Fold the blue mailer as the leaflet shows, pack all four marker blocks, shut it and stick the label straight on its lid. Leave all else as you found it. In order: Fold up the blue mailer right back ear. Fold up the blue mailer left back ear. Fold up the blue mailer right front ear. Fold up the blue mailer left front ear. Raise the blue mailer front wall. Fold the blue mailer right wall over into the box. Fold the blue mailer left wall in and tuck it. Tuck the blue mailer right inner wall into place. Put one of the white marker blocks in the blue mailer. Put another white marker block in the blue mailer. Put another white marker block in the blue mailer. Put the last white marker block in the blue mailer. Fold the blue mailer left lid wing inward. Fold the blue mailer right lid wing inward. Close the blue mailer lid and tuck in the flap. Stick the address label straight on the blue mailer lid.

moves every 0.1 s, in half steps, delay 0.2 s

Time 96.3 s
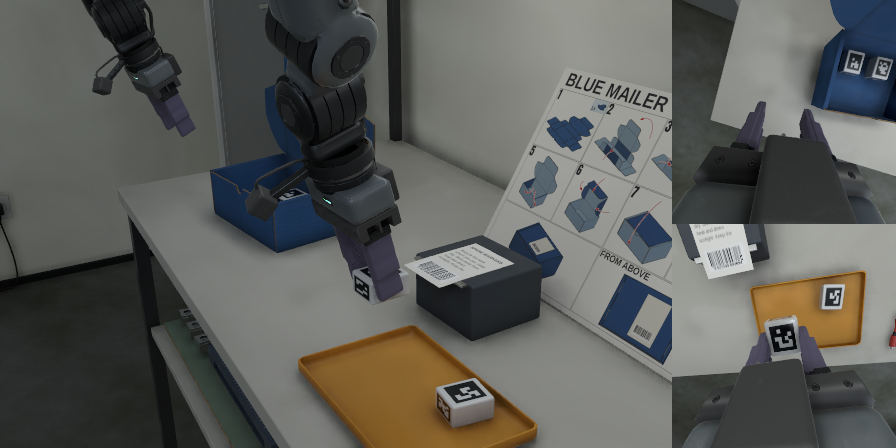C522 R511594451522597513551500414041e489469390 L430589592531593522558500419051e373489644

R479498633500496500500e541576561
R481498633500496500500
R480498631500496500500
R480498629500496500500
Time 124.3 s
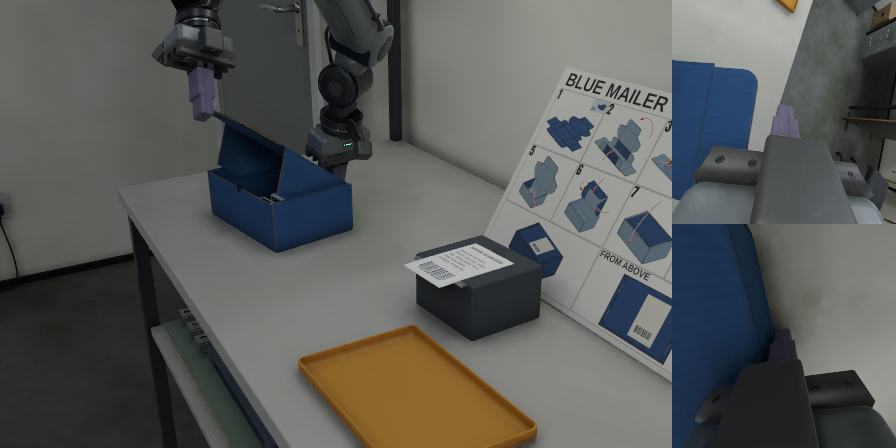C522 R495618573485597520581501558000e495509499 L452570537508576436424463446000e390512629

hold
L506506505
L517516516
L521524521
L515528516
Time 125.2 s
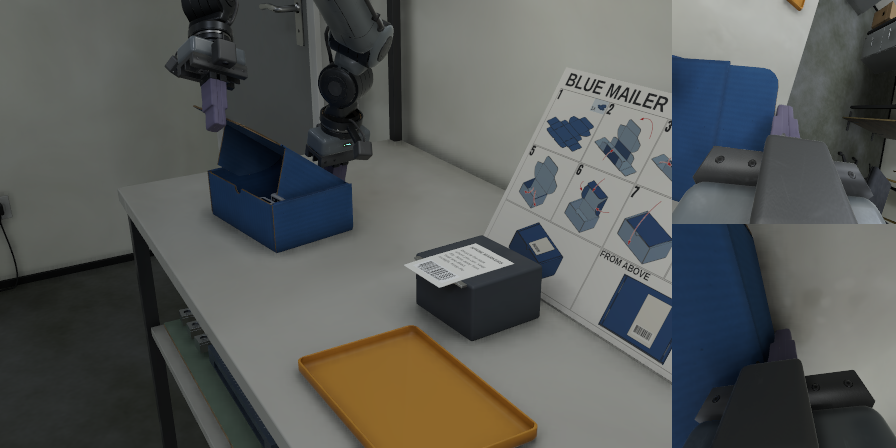C522 R495618574485597520581501558000e495508499 L455577540508576435424462447000e391514628

L502540499504500501500
L500548500509502503500
L502552501515504502500
L510546505525506493500
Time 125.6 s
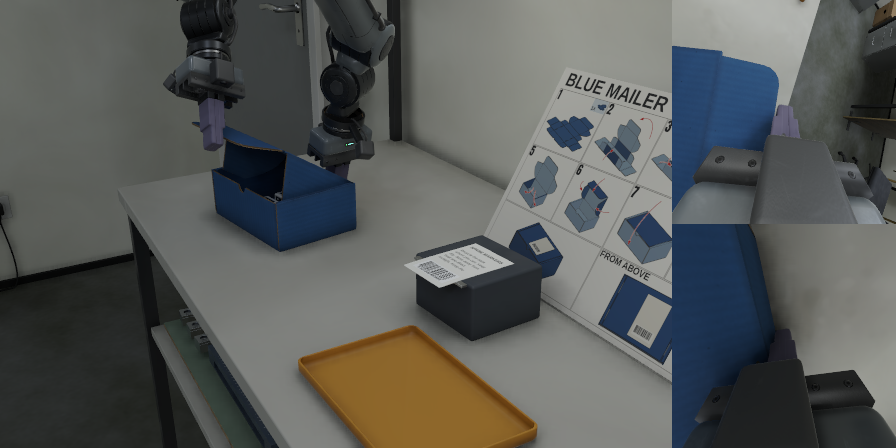C522 R496618574485597521581500558000e495508499 L453585539506577436425462446000e391516625

L519540509535506483500
L522534512537504479500
L525528514538502474500
L527526515540500472500
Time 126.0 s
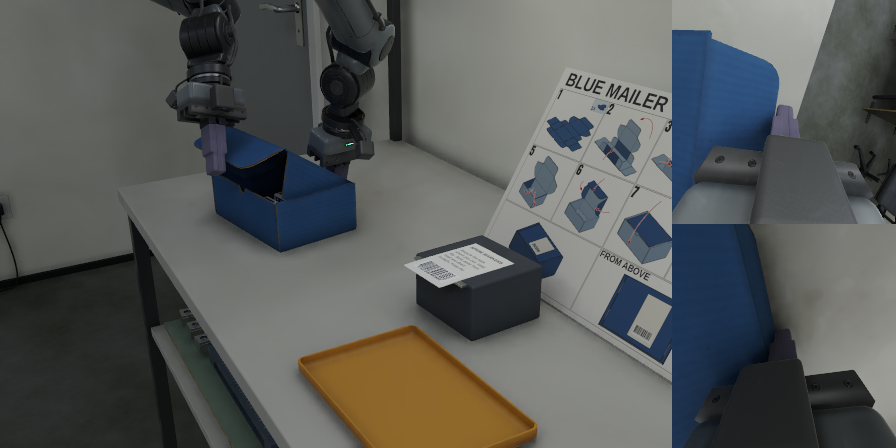C522 R496618574485597520581501558000e495508499 L455595540510588453421478443000e394519622

L530524516537500470500e500506494
L530522516532500468500e499498502
L520510511524500470500
L485482492513500481500
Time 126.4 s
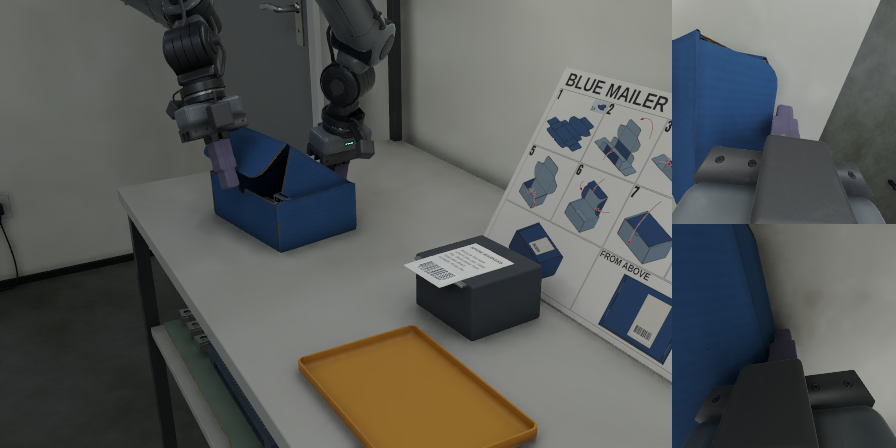C522 R496617573484597520581501559000e495508499 L460601543528593478419511442000e393520620

L459458473
L451446467501500498500
L460440472502500499500
L479430485
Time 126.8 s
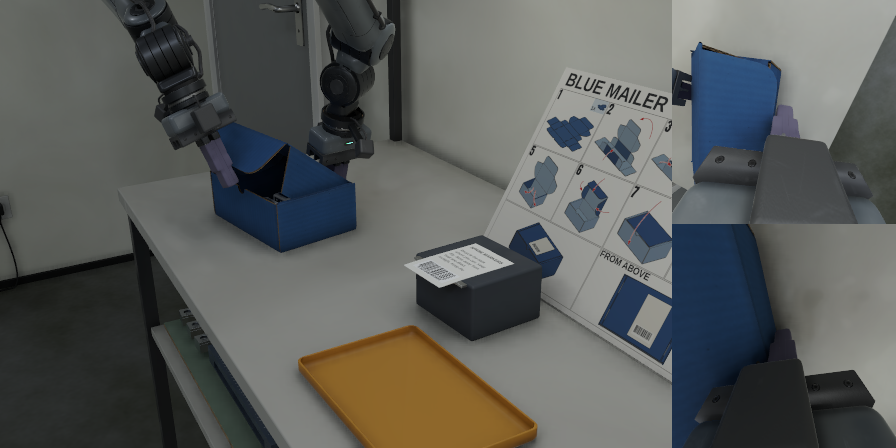C522 R496617573484597520581501558000e495508499 L456596540539591486421525444000e390519622

L504430499
L529454521
L540486530
L527518521
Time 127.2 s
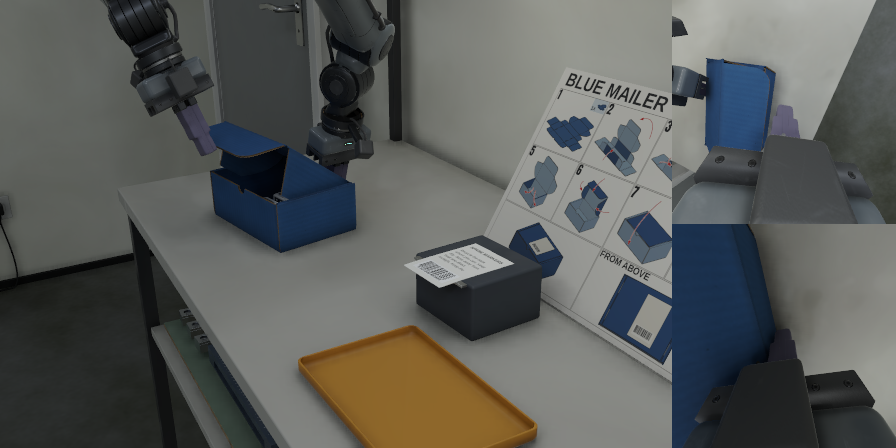C522 R496617573484597520581501558000e495508499 L454581538540591486421526444000e384521620

L511536509
L509542508
R496504501 L514540513
L521536515
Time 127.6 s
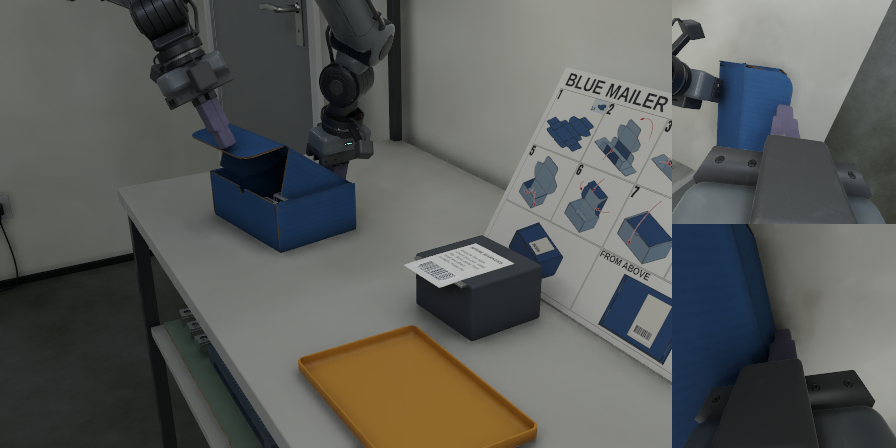C522 R496618573485597520581501558000e495508499 L459586542539591486421526444000e385521620

R496502499 L527532519
L532526524
L532522524
R496510499 L519520515e514496504
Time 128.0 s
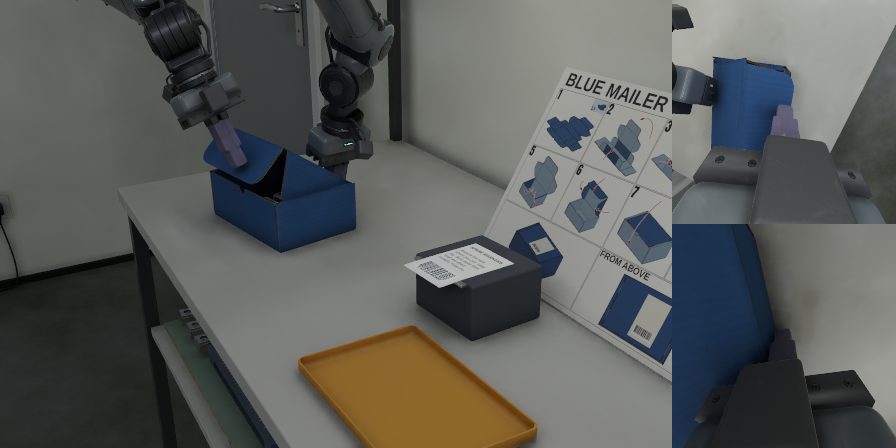C522 R496617573485597520581501558000e495508499 L464593545539591486421525444000e387521620

R498516499 L506518505
R498522499 L502518501
R498526499 L502520501
R498528499 L502518501
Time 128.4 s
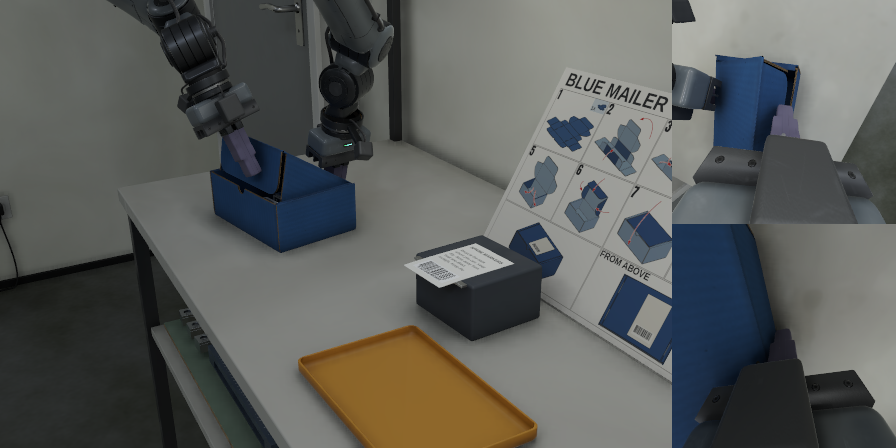C522 R496619574484597520581501558000e494509500 L467598548539591486421525444000e389521620

R498528499 L501514502
R498524499 L500506500
L496496499
L481482493499500496500
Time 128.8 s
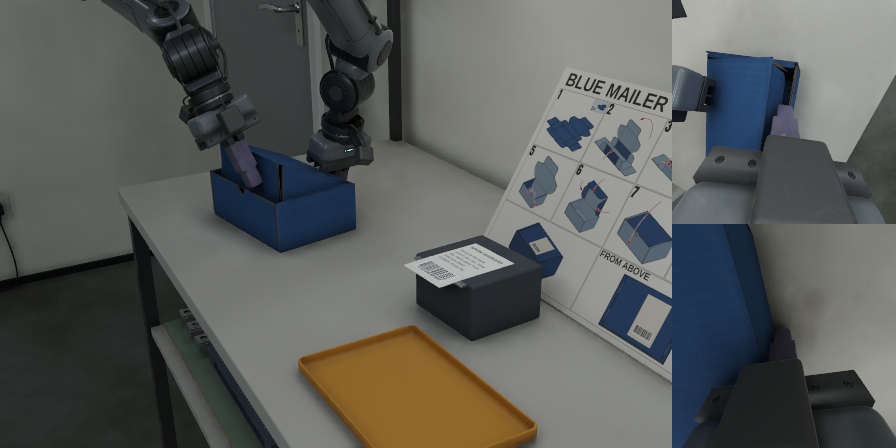C522 R496621573484597518581502558000e491509503 L467602548539591486421525444000e390521619

L467472489
L461468487497500497500
L463474486
L477486492
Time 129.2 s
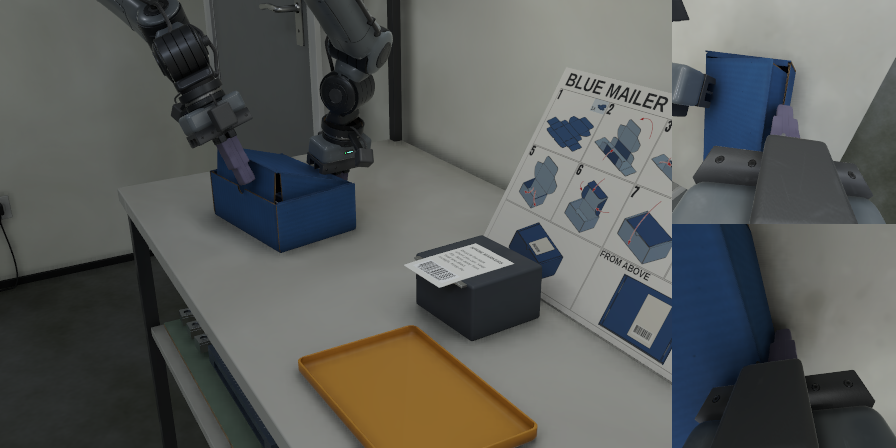C522 R496622573484597519581502558000e491509503 L462598546541590485422526444000e385520622

hold
hold
hold
hold
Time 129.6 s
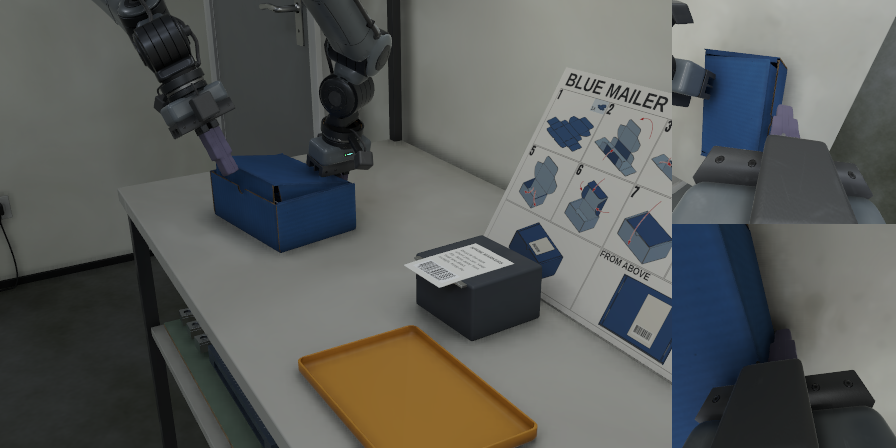C522 R496622574485597519581501558000e491509503 L459595545541590484422526444000e384519623

hold
L497502497
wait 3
L513472517495502497500
L529448535492502494500
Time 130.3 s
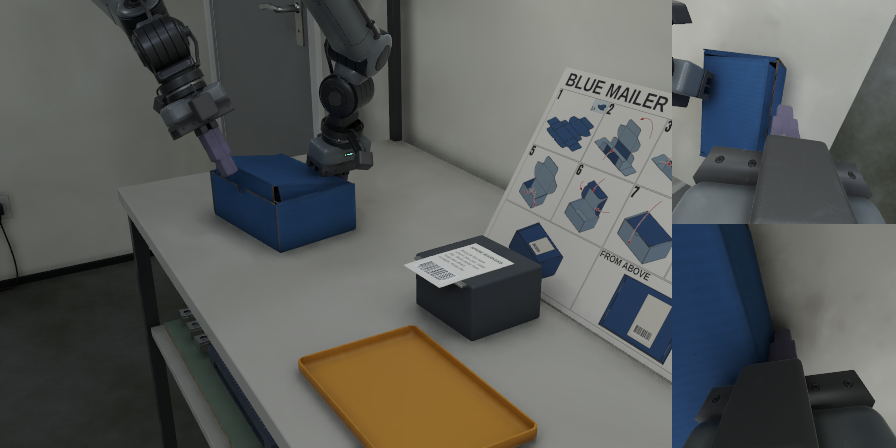C522 R496622574485597519581501558000e491509503 L458595545541590484422526444000e384519622

L538458551
L538486551498500499500
L525526536498500499500
L507558517e505504496
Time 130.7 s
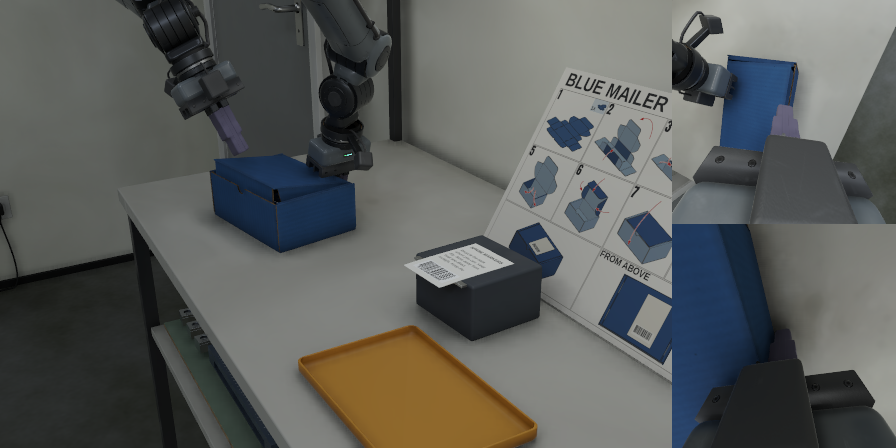C522 R496622573485597520581501558000e491510503 L465587553544588481422526443000e384514628

L499558502
L500544500
L497538497
R499498498 L499534498
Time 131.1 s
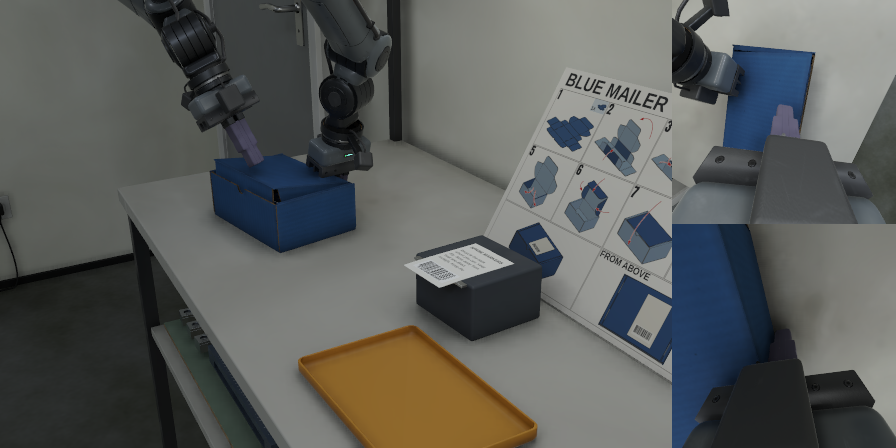C522 R496622573485597520581501558000e491510503 L467598557544587480422526443000e384516626

R508452500e547482467 L500522500
R521402500 L497502503
R532380495502500499500 L486458508
R527384486504506501500 L471420521498494501500
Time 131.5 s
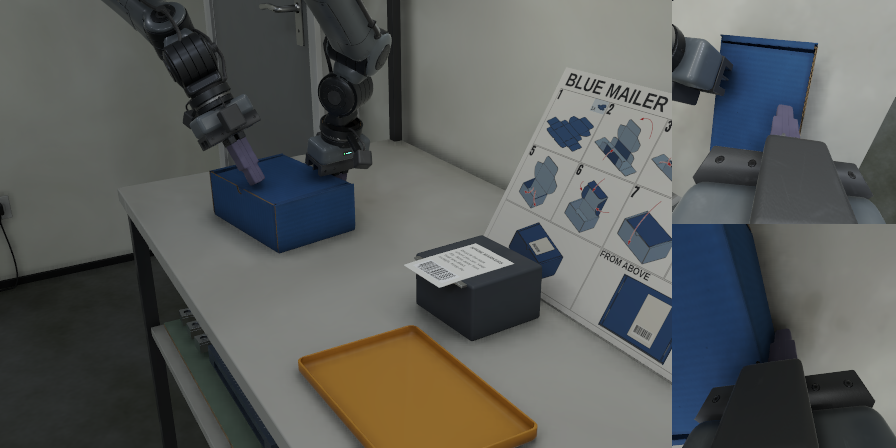C522 R496615573485597521581500558000e500506496 L467603556544587480422526443000e384517625

R524404460512524505500e552494387 L462424547489476497500
R527424429521544506500e536516339 L460446568477456494500
R530442404525556507500 L461468578471442492500
R532446397527562507500 L464482590468436491500
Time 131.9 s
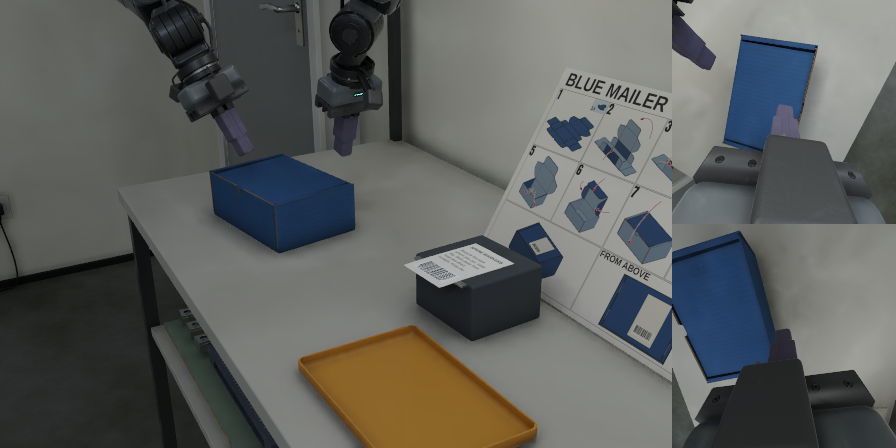C522 R503592567487595529588498547000e511504471 L461589564548586481430524432000e372506633

R532450395529564506500 L464488596466432491500
R528454392528558502500 L465490592468434491500
R524472382516538485500 L478494559479458494500
R518492378502514466500 L494498521
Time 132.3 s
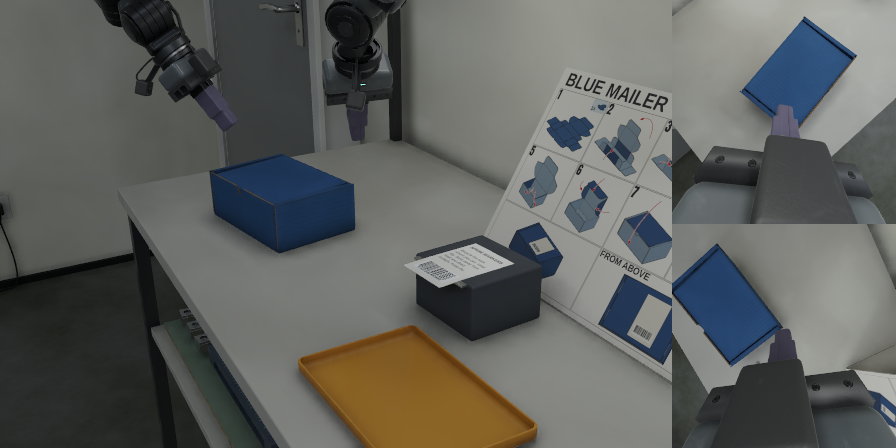C522 R509581545502586550600496502000e507503431 L453585584561578487473505404000e356493638

R513506381492498452500
R508514385487490448532e461460418
R504514401486488454500
R506510421489490464500
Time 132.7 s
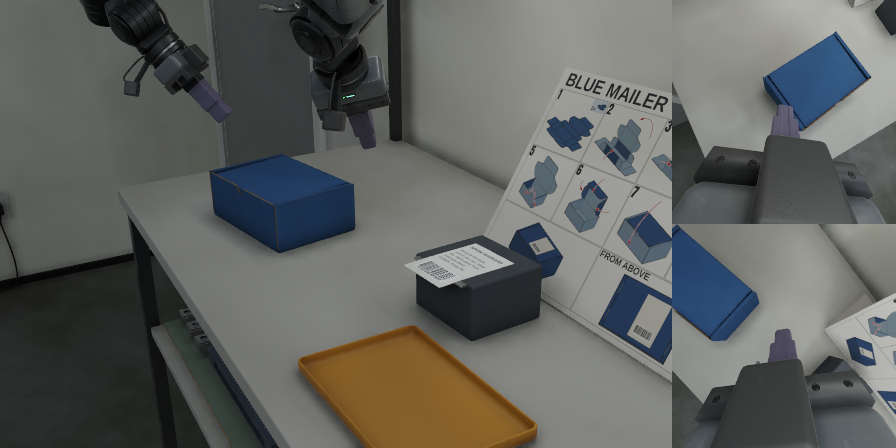C522 R512579519529582550595470495000e498494408 L451584589564576490484500401000e355492638

R505508434490492467500
R504508436491492469500
R503508420489490462500
R507510396487488448500
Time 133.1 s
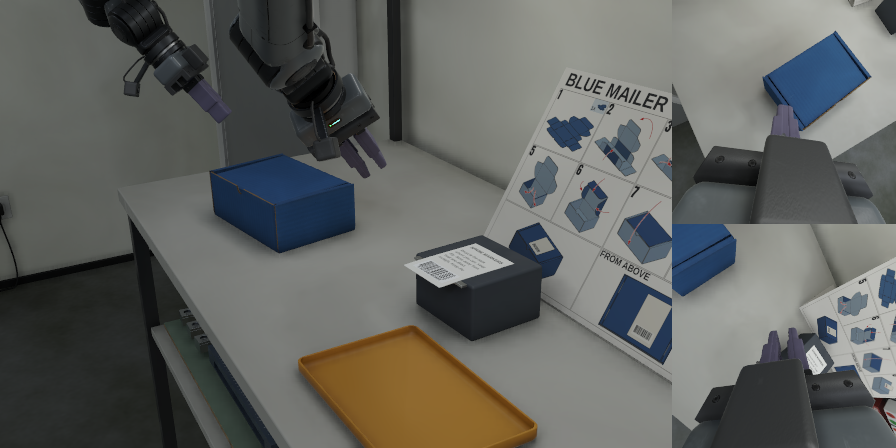C522 R513581501547575546583445506029e492491400 L451584589564576490484500401000e355492638

R506512377482486441500
R504510378482486439500
R502504416487490456500
R501500466494496481500
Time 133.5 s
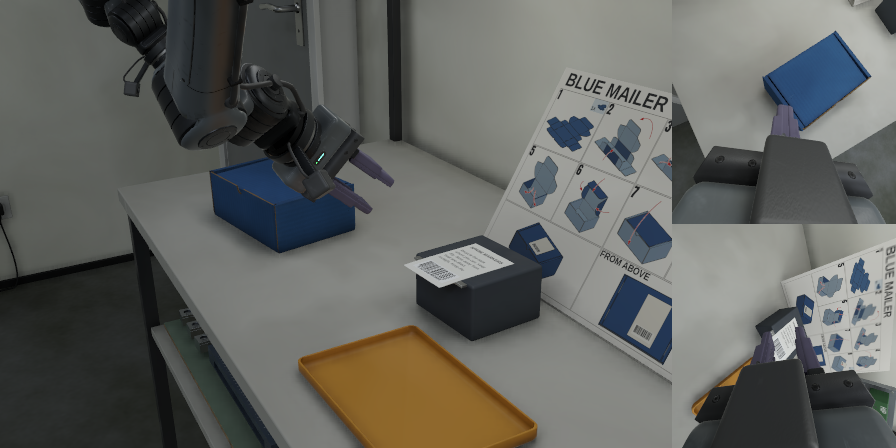C522 R513584477568559544556420521032e483493395 L451584589564576490484500401000e355492638

hold
hold
R507532496511500486500
R516562491519500472500
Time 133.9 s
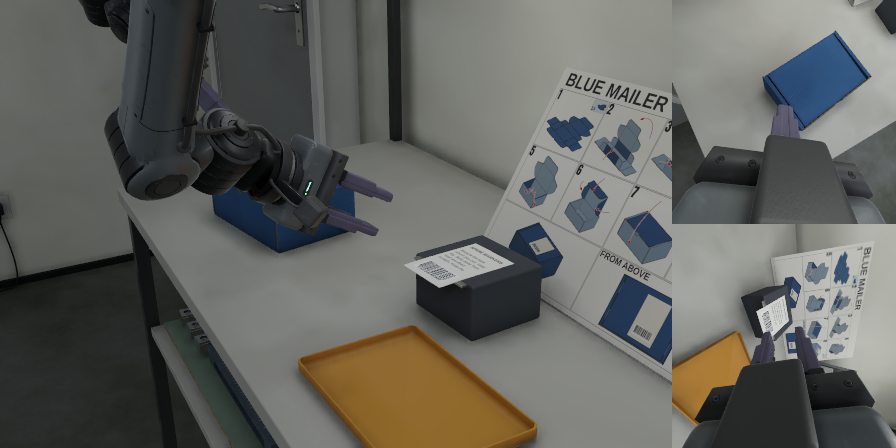C522 R514584470574550544543414526032e482494395 L451584589564576490484500401000e355492638

R515572494519502467500e442604552
R517568495518502470500e425600558
R526560503514500477500e430584558
R539552513508500485500e446564558
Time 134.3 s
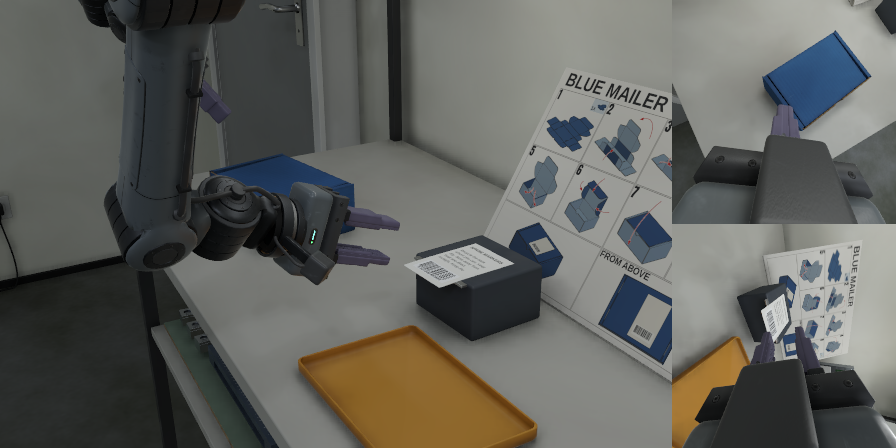C522 R517596468582529549525404515032e470514406 L451584589564576490484500401000e355492638

R540534515504502493500e471538542
R531512514e493514519
R526500511
R524500512498500501468
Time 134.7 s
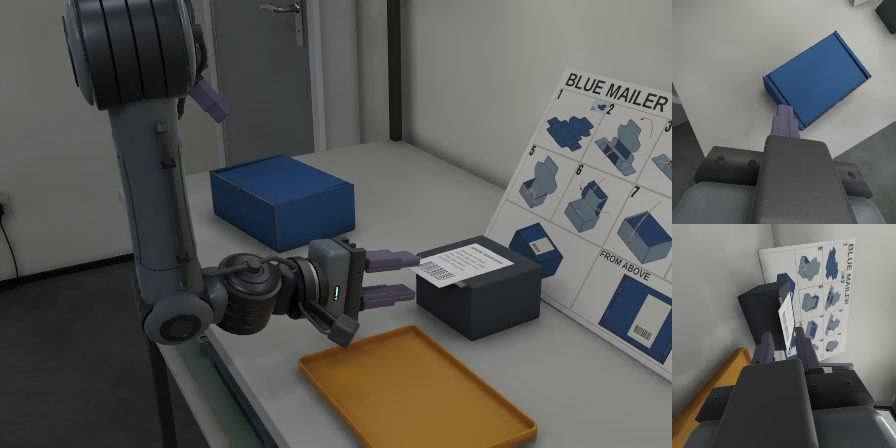C522 R524605471585517550514401509032e463524415 L451584589564576490484500401000e355492638

R515500510
hold
hold
hold
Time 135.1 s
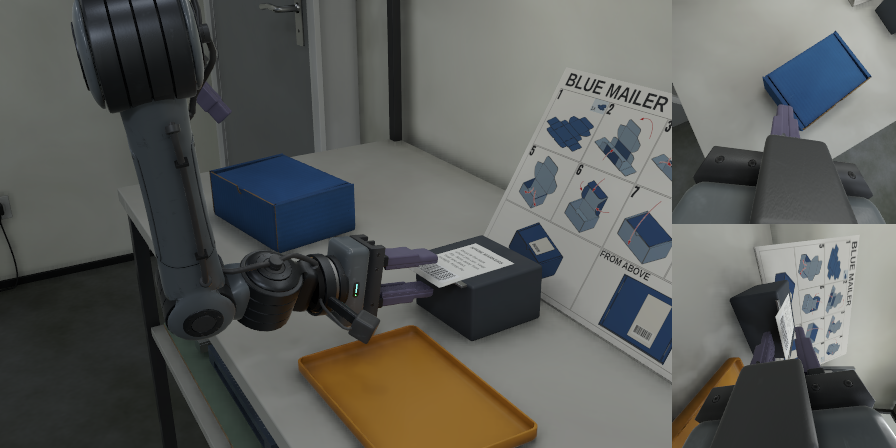C522 R528605473585517550515401509032e464524416 L451584589564576490484500401000e355492638

hold
hold
hold
R498504499499500502500
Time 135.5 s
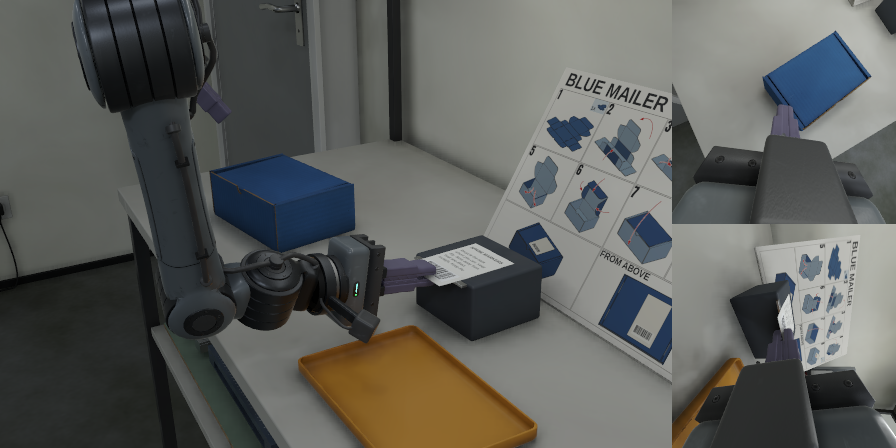C522 R528604473585517550514401509001e464524416 L451584589564576490484500401000e355492638

R488482493
R475456486e499464446
R462444478e490456438
R464440477e487456443
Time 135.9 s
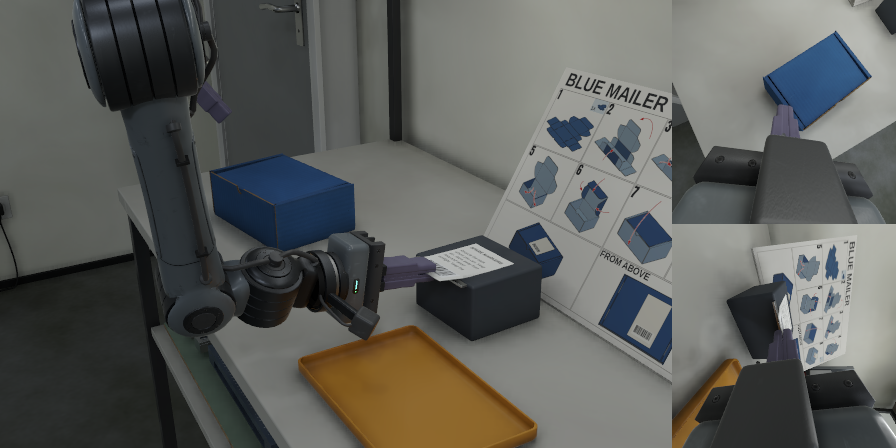C522 R527601473585517550515401509000e464520410 L451584589564576490484500401000e355492638

R470438482e480456447
R470444482e483460455
R480464487
hold
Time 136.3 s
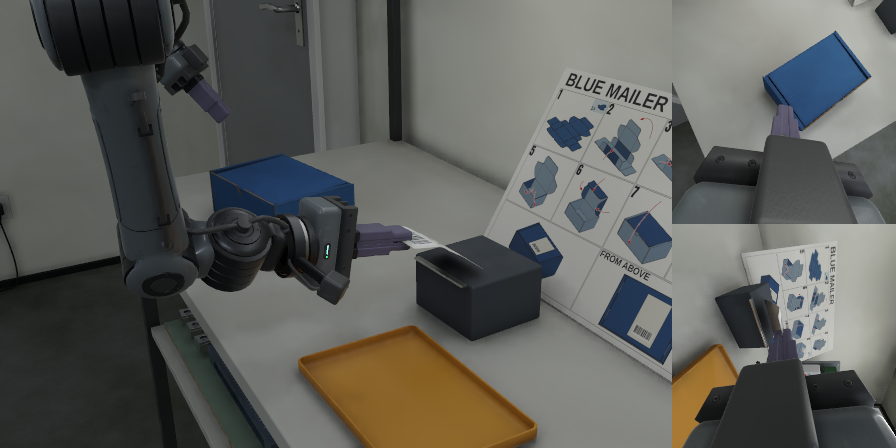C522 R519588468585518550515402509000e461510398 L451584589564576490484500401000e355492638

R501498502
hold
hold
hold
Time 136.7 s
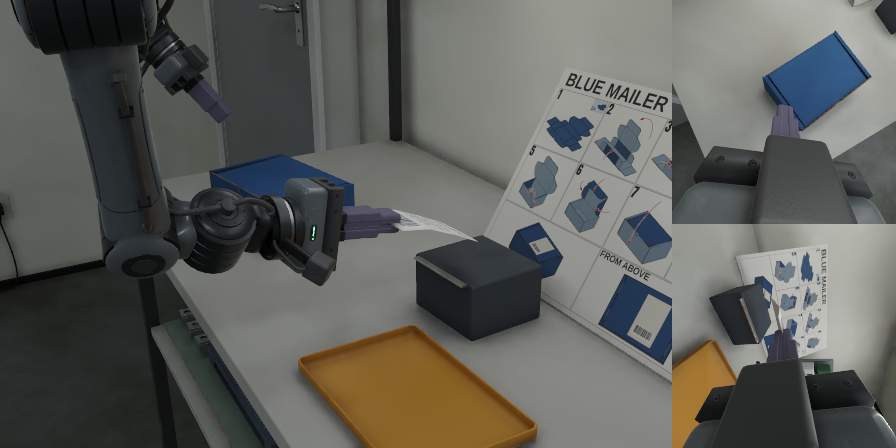C522 R517585467585518550515402509000e461509397 L451584589564576490484500401000e355492638

R479500544500498500500 L503500497
R457498588500496500500 L504500493500498500500
R448498605502496499500 L501500496
R449496603502496499500
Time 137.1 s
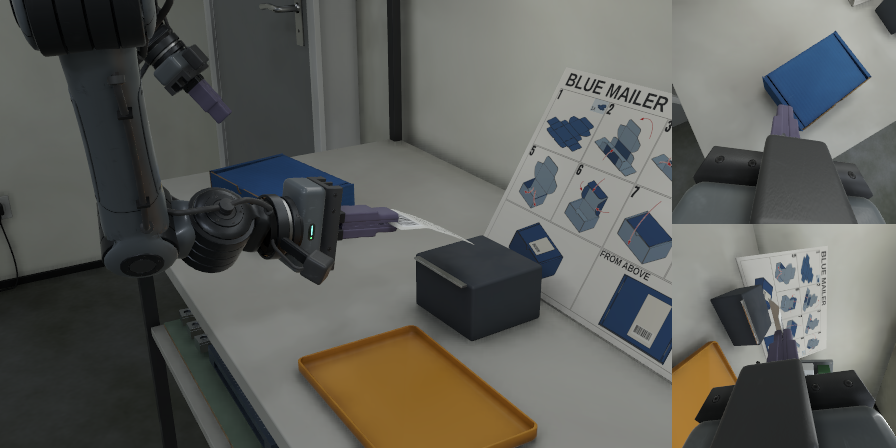C522 R514585473584518551515402510000e459512400 L452584588564576490484500401000e355493637

R449496603500496500500
R448496601500494500500
R449496603500494500500e482540551
R450496600500496500500e482542558
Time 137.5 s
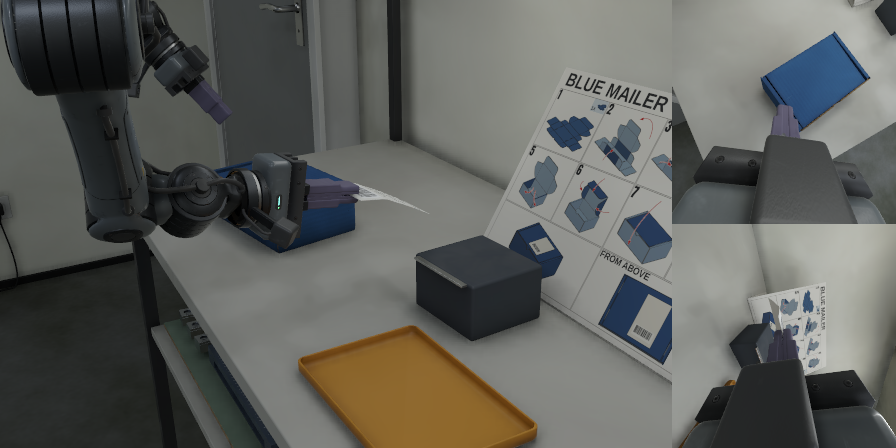C522 R503584496583517553514402509000e453522409 L452584587564576491485500401000e355493637

R450496600500496500500
R448496601500494500500
R448498601500494500500
R448500601500496500500
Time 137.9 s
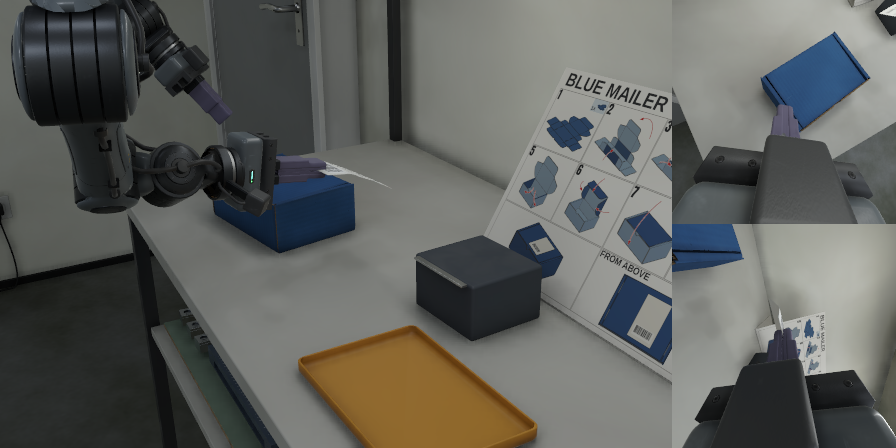C522 R492583519581517556514401510000e448530423 L452584588564576491485500401000e355493637

R445506597500496500500
R440512595
R437520590e454516593 L500500500
R438524581
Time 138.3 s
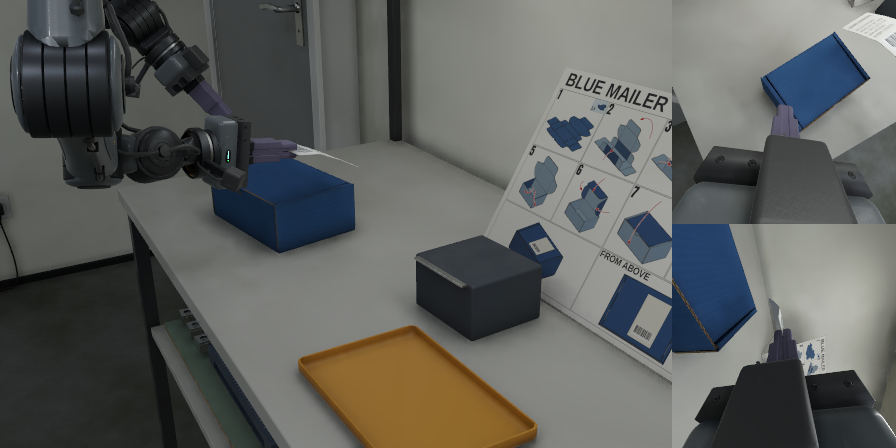C522 R480584541579517559513401510000e438537441 L452584588564576491485500401000e355493637

R462514549
R487506514
hold
hold
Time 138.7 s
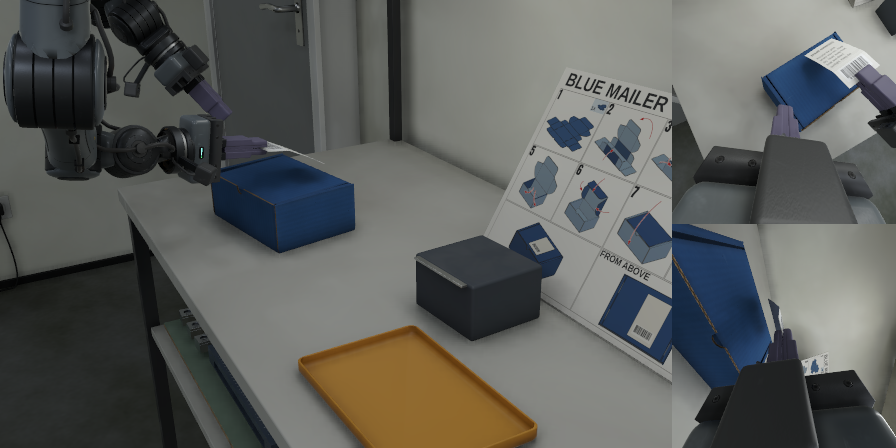C522 R470587555579517559513401510000e431538454 L451584588564576491485500401000e355493637

hold
hold
hold
L501500502
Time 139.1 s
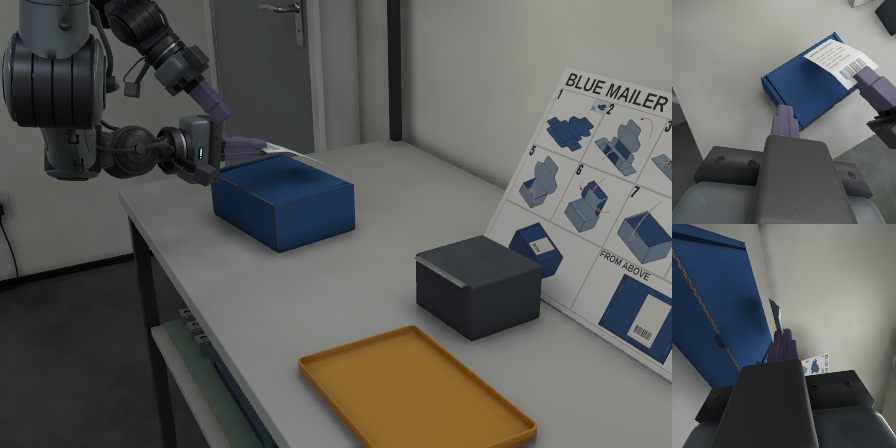C522 R470588555579517559514401510000e432538454 L452584588564576491485500401000e355493637

hold
hold
hold
R498520501 L531504485e524524495
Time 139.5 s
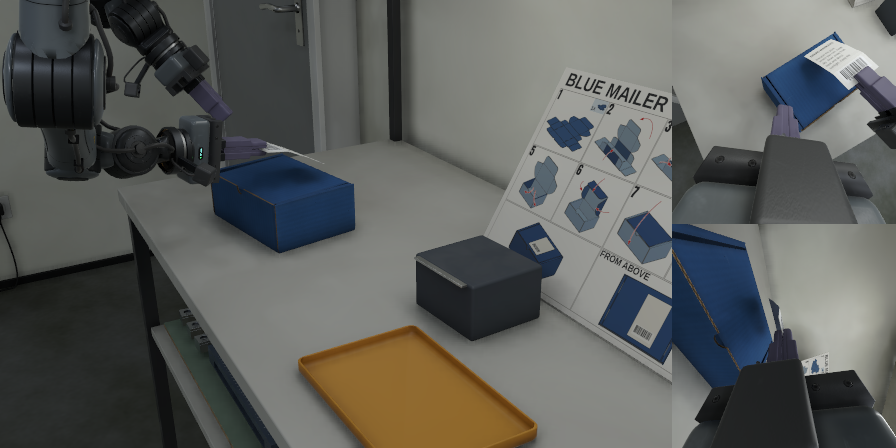C522 R470588555579517559514401510000e432538453 L452584588564576490485500401000e355493637

R496538501 L562510469
R500534500500502500500 L574512461
R499526498 L570512463
R499522498 L569512465
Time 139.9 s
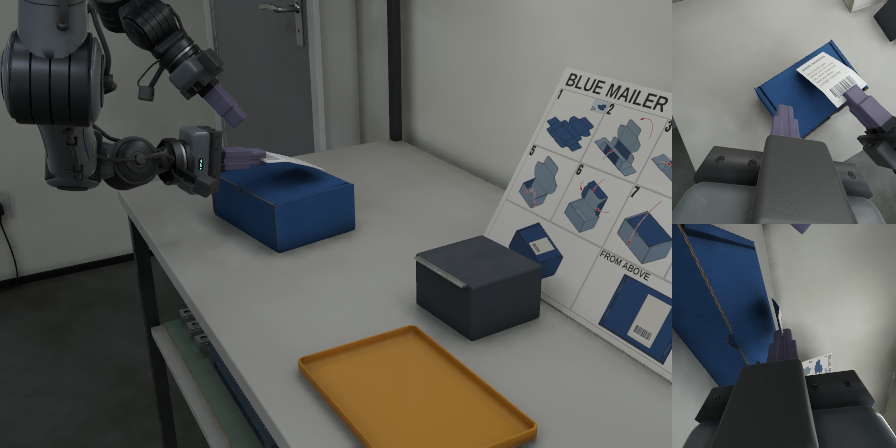C522 R470593555579517558513401510000e430538458 L462586582564576490485500401000e362502634

R500522500 L571512465
R502522499 L570516461500502500500
R501520502 L563524460
R500512500 L557534458e556542463
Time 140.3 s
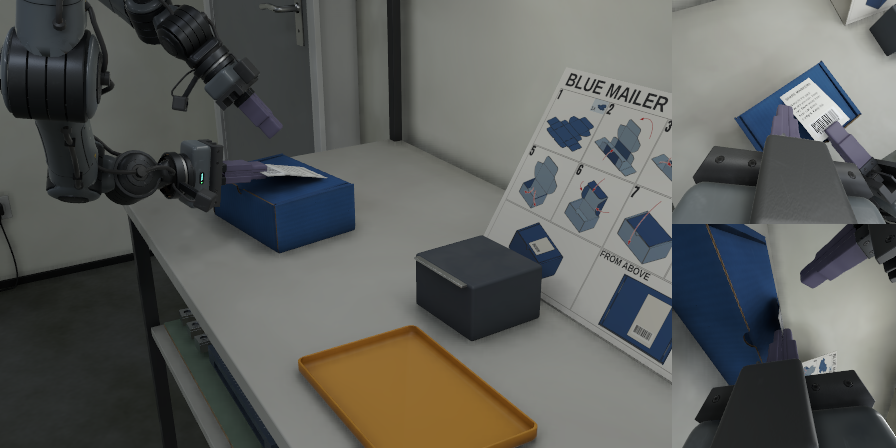C522 R470598555580517558513401510000e428537461 L478589574564576490484500401000e374513628

L546540457e551536462
L528538473
L508532491
L497532503
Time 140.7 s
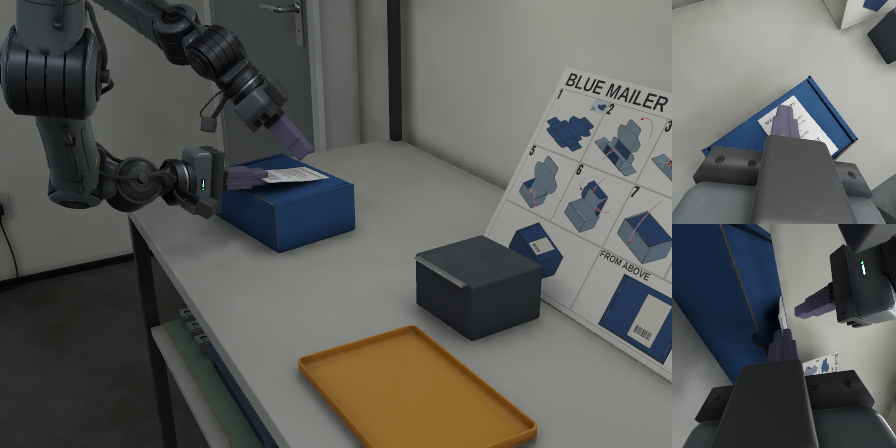C522 R470600555580517558514401510000e428537463 L488597566564576490484500401000e384521620

R499500502500500500511 L496530501
R500500500 L499518498
hold
hold
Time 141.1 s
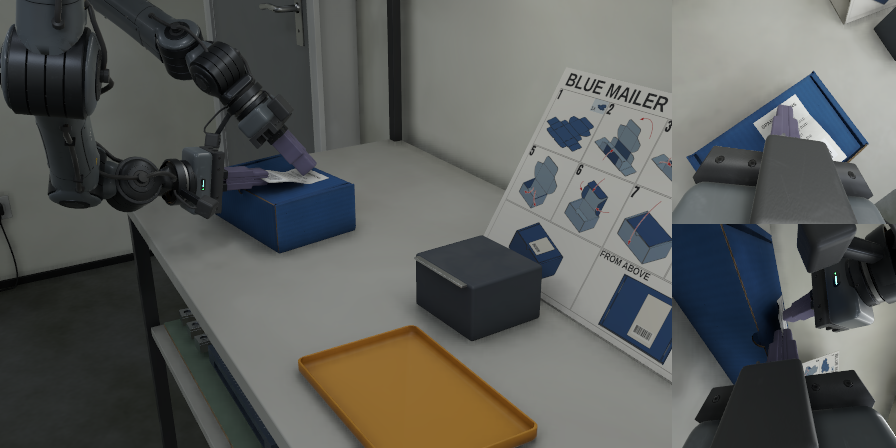C522 R470600555580517558514401510000e427537463 L488602566564576490484500401000e384522618

hold
hold
hold
R499500496
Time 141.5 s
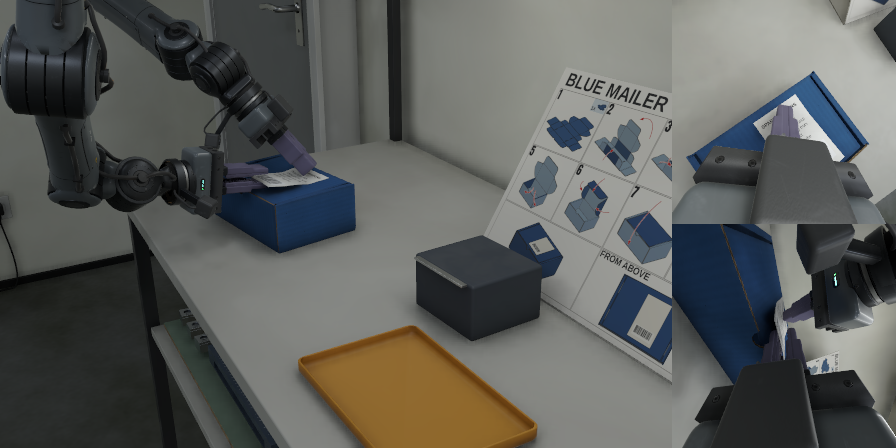C522 R469600555580517558514401510011e427537463 L488602566564576490484500401000e384522618

R496500495
R494500493
R494500493
R491500492
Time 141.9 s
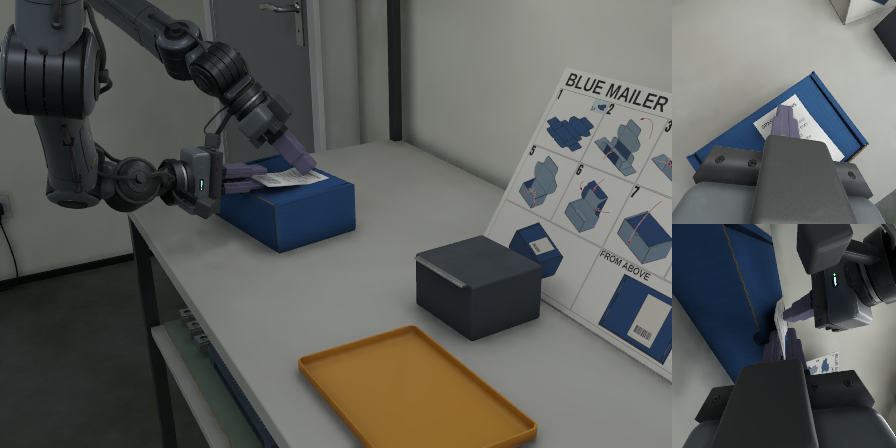C522 R469600555580517558514401510011e427537463 L488602566564576490484500401000e384522618

R491500490
R486500487
R480498481 L497508497
R477492465499500502500 L489492493
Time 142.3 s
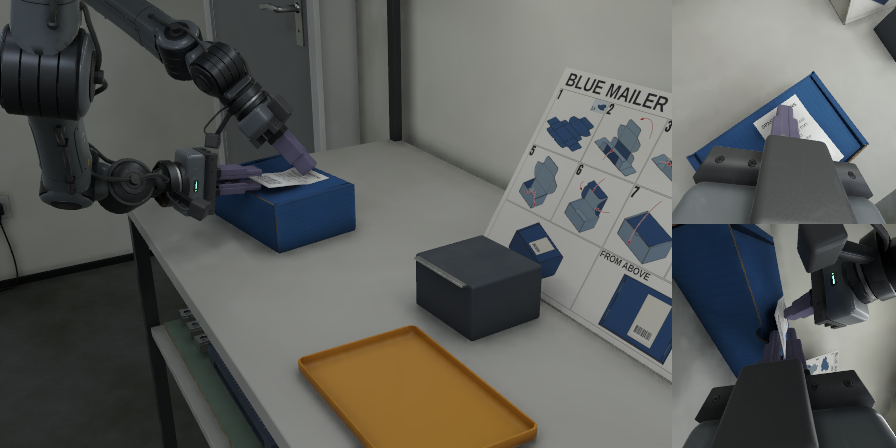C522 R466600553580517558514401510011e426537461 L488602566564576490484500401000e384522618

R480484447495500506500 L479476485
R503476441494500508500e516496412 L467478474
R532472445494500508539e527492409 L460494472
R547470447494500508500 L475508480
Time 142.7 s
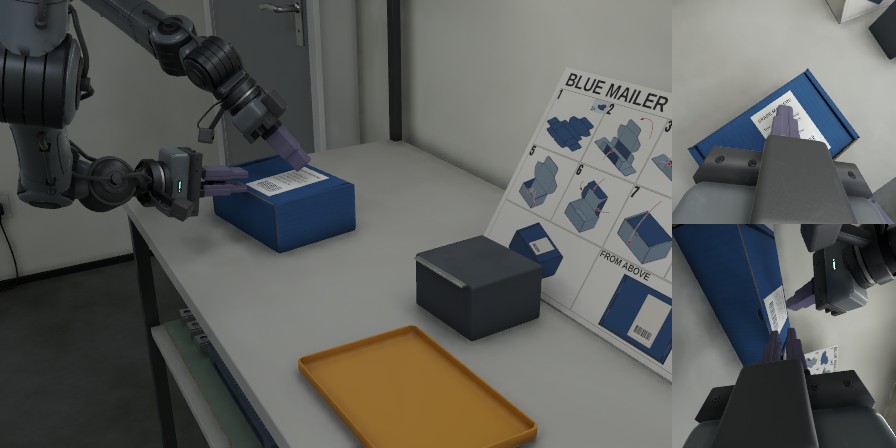C522 R463597543579522558518402513011e426536447 L483599563564577490484500401000e381522619

R547470447492500509500 L492520494
R547470447493500511500 L502524499
R547470447495500510500 L502522499
R545472447494500508500 L500512500
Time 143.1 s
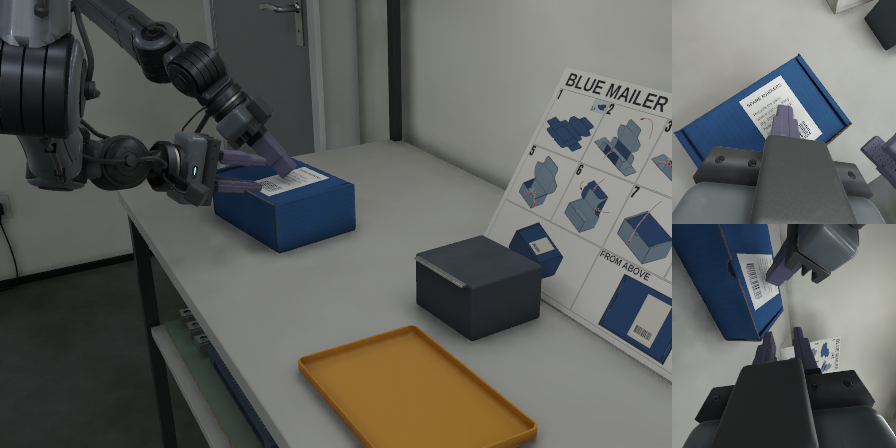C522 R474590531577531556525405518042e435533429 L480602561564576490484500401000e380523617

R545472447492500509500 L496510499
R545472447493500511500 L488494493
R542474450495500510500 L477476486
R522484468495500506500 L466476477e485494506
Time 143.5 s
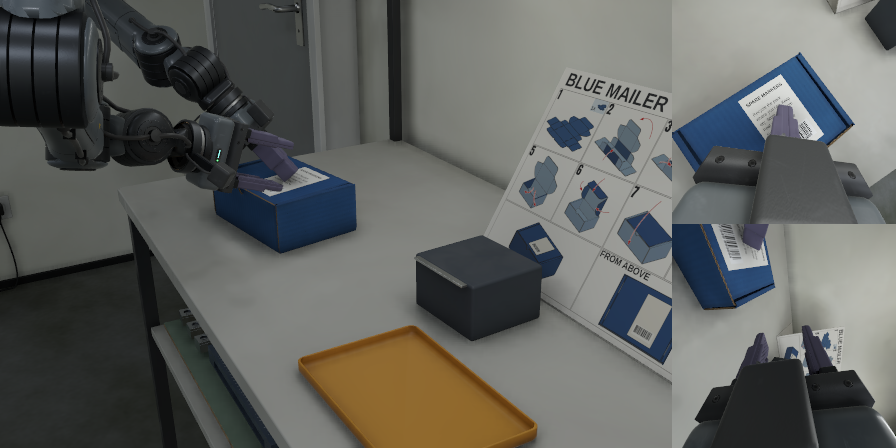C522 R484583519574540554532408524050e444526415 L479602560564576490484500401000e379523617

L458492471
R500500500 L469510480
L489520493
L502524499
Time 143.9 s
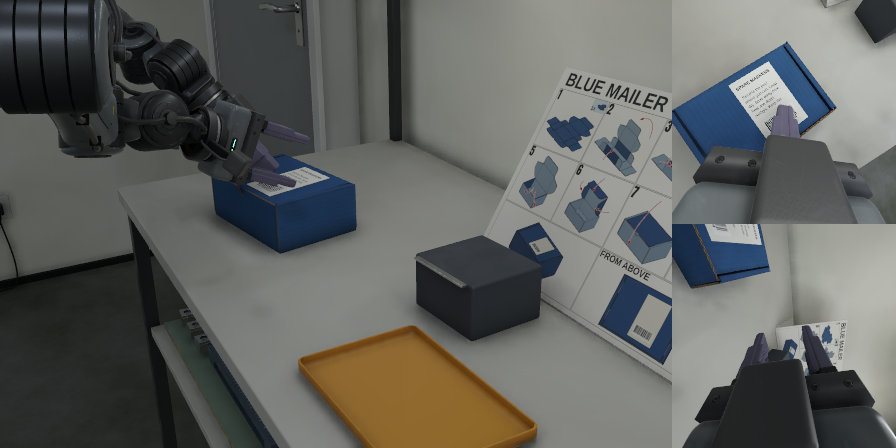C522 R486581515573543554534410526050e448523411 L472600555564577490484500401000e376523617

L500524500
L498516499
L496508499
L493470504
